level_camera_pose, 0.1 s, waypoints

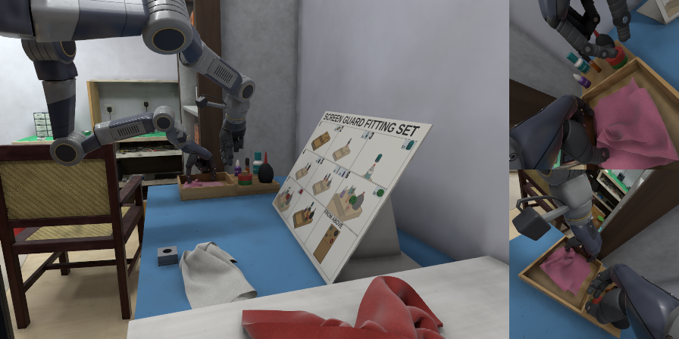R -80 200 977, 4 99 -14, -28 15 95, 12, tips 15 33 124, 24 60 125, 6 60 125, -10 40 66, -22 39 59. L -184 280 1074, -5 99 10, -89 0 -45, 44, tips 15 -6 125, 15 -88 125, 6 -43 68, -10 -41 61, -21 -40 55. Base. Camera 310, 0 23 97, 100 0 0
R480550494504599486472515595012t500500500i500500500m500500500r500500500l500500500 L454570518495599510411500455044t500500500i500500500m500500500r500500500l500500500 B500500500

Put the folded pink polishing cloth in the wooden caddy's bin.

R480550494503599486472514595012t500499501i500501500l500500499 L454568518495599509410500456045t500501500m500500504r500500503l500500503
